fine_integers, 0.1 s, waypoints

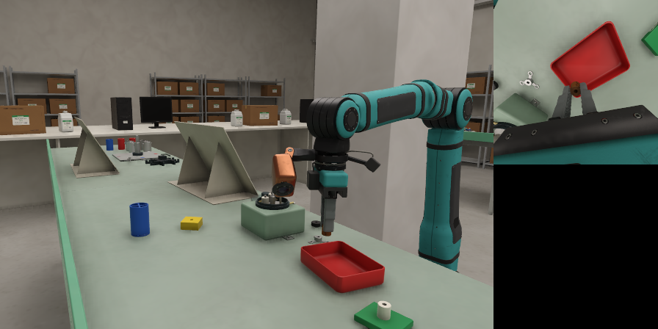R 640 173 993, 0 -1 -100, 39 92 -1, 18. Camera 1079 773 1248, -38 -91 -17, -92 39 0
63959,17330,99304,6279,30746,-117,1786

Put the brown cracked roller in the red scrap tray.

64064,19551,97564,6221,30776,-19,0
